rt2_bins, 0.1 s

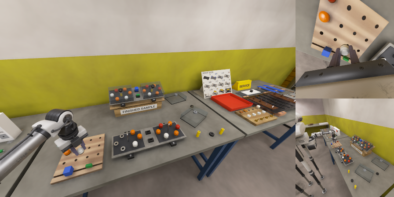R 634 224 82, 0 1 -100, 64 -76 -1, 26. Base. Camera 256 -26 577, 81 -25 -53, -29 -96 0

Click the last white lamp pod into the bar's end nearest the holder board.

0 129 110 131 128 128 128 217 128 128 128
